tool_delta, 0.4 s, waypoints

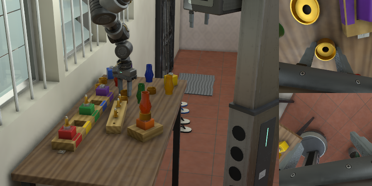R 321 454 2159, 0 100 0, 76 0 65, 110. L -73 692 1754, 0 100 0, -78 0 63, 43. Base. Camera 1511, 0 37 93, 100 1 0

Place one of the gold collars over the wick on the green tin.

R500500500 L513497445500500490492 B500500500
